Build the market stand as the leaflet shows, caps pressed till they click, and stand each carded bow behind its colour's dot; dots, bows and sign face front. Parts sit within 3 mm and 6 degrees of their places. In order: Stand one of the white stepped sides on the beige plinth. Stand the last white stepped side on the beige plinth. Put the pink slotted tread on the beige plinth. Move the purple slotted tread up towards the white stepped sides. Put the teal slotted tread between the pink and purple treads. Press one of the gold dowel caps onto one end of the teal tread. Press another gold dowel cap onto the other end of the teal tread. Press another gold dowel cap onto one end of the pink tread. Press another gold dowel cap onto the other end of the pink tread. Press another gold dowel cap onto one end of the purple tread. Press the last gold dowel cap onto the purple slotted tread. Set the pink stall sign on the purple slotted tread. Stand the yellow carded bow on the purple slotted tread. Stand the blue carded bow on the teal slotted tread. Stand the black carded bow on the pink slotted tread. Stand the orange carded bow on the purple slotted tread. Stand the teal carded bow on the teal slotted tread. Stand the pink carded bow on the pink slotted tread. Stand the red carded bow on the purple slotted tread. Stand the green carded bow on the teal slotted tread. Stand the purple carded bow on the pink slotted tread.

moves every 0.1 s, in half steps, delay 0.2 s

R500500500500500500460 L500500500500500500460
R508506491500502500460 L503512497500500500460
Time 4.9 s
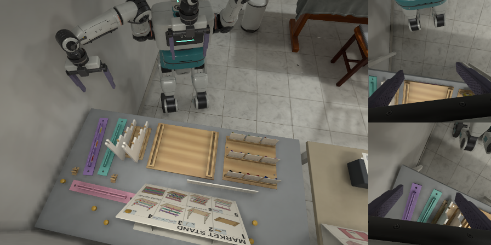C562 R400681393500600500599500512128e456616443 L507656417500600500599500512128e563611462

R521518477500506500460 L510532491500500500460
R535530463500510500500 L518558482
R546540450500512500460 L522576475500500500460e533514484
R554546441500514500460 L524584474500500500460e533516484
R557548438500516500500 L524584476500500500472e530520481
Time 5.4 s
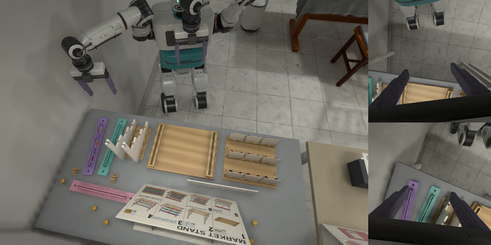C562 R405686387500600500600500506090e458619440 L510665414500600500599500512092e566612460

R557548438500518500500 L521570479e524518483
R559548437498516501500 L515548485e516512489
R556546440498516499500 L508526491
R553544443499516498500
R543536454500512500500 L500500500
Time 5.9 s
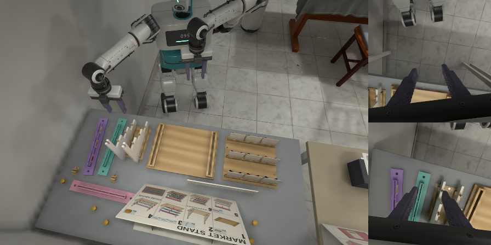C562 R421699370500600500600501491060e464630432 L515684409500600500599500512060e573617456

R531526468498508501500
R518512482
R506504492
hold
hold
